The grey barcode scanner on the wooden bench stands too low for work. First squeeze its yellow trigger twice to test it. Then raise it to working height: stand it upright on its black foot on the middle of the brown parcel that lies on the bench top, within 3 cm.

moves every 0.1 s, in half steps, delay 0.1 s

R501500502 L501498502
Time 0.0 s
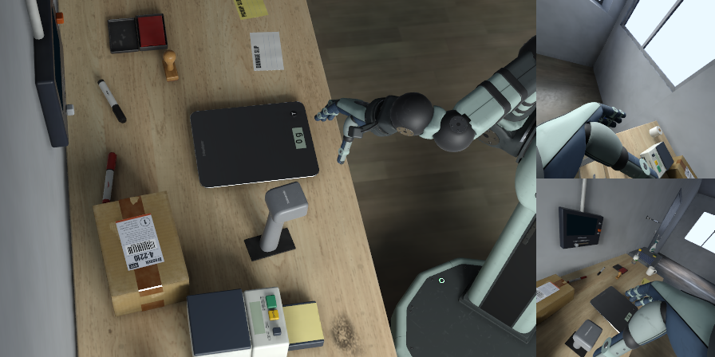C557 R545825484460590484467502594081t513490603i518589604m503590605r489590602e633785499 L633829412404518522512456589081t513510603i518411604m503411605r489410602e742813403

R495504503500496500500e516504485
R492510508499492496500e543512470
R497512512498490491500e541512469
R499514514498486491500e522506485
R488526522497478487500e504500501
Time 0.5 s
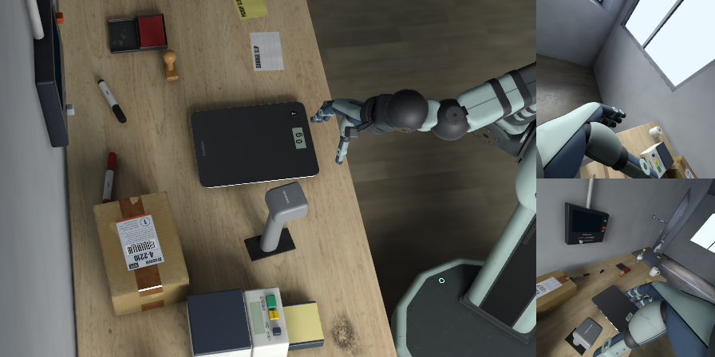C557 R544828485465592481461504592081t513490603i518589604m503590605r489590602e639787494 L634828412404518522512456589081t513510603i518411604m503411605r489410602e742813403

R478542530495468480500e484494513
R470554536489458477500e465490526
R467558539486454476500e449486539
R469560540481456477500e436488548
R469562540477456478500e424492557
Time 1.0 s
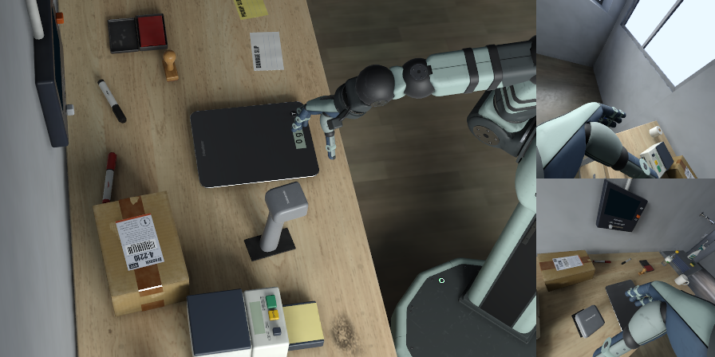C557 R538841493493594466434522572081t513490603i518589604m503590605r489590602e634785500 L634828412404518522512456589081t513510603i518411604m503411605r489410602e742813403

R470562538474456481500e416500563
R470562538469458484500e410508572
R470562536467462485500e404520577
R470562536464464489500e401534582 L501500502
R471564534461466492500e400550584
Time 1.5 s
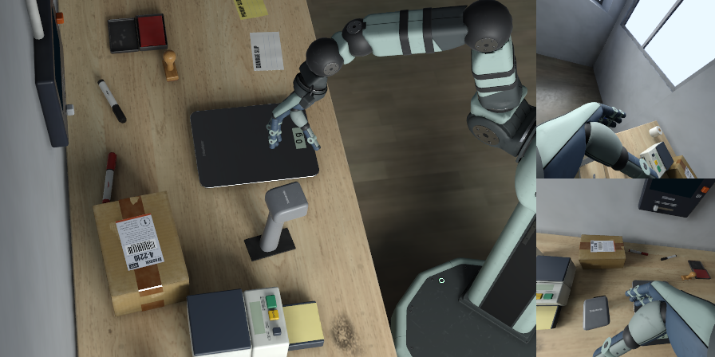C557 R530859502526579445418549531081t513490603i518589604m503590605r489590602e610786518 L633828412404518522512456589081t513510603i518411604m503411605r489410602e742813403

R474564531458470496500e404566587
R476566529453472498500e408582588
R479564526452476502500e415598584
R482568522451482508500e427610578
R483568516450486512500e438622573
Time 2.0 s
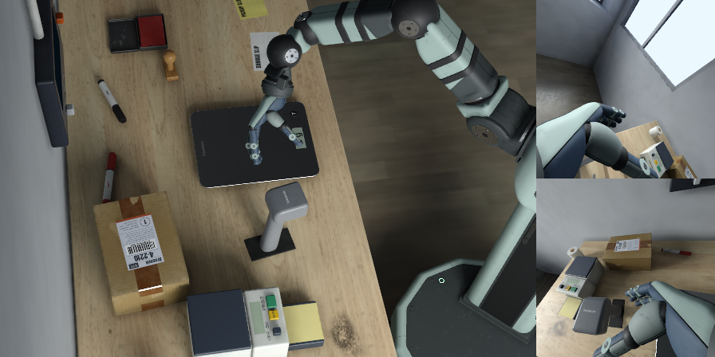C557 R523876509545551427416553485081t513490603i518589604m503590605r489590602e585806542 L633829412404518522512456589081t513510603i518411604m503411605r489410602e742813403

R489564510450492518500e453622562
R495562503453496523500e469618548
R500556492463500526500e477598527
R501546486470504528500e483576510
R507536481477508527500
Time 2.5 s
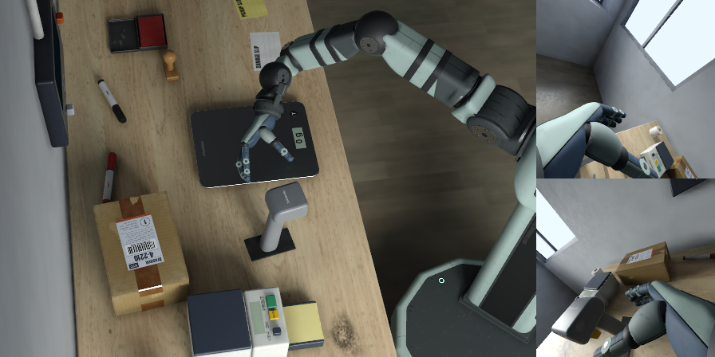C557 R520893509542527414410523463081t513490603i518589604m503590605r489590602e573837557 L633829412404519522512456589081t513510603i518411604m503411605r489410602e742813403

R509528480483508525500
R511518480491506520500
R511514482494504517500
R507506489498502510500
hold
